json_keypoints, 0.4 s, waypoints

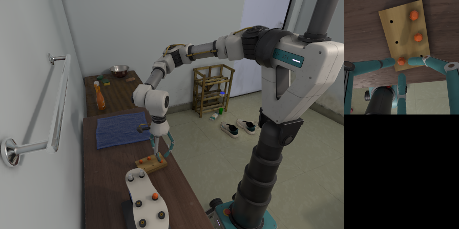R 449 -160 58, 0 0 -100, -52 -86 0, 28, tips 0 -20 199, 18 10 200, -17 11 200. Base. Camera 584 476 701, -24 -81 -54, -96 29 0
{"arm": {"points": [449.4, -160.5, 178.2, 461.8, -139.5, 58.3, 437.0, -180.7, 58.1], "thumb": [0.0, -20.4, 199.0], "index": [18.0, 9.9, 199.7], "middle": [-17.4, 10.6, 200.0]}, "base": [0.0, 0.0, 0.000]}

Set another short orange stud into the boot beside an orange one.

{"arm": {"points": [449.3, -160.6, 152.8, 459.0, -143.3, 32.9, 439.2, -176.6, 32.7], "thumb": [0.0, -13.4, 200.0], "index": [13.0, 7.9, 199.7], "middle": [-12.4, 6.6, 200.0]}}
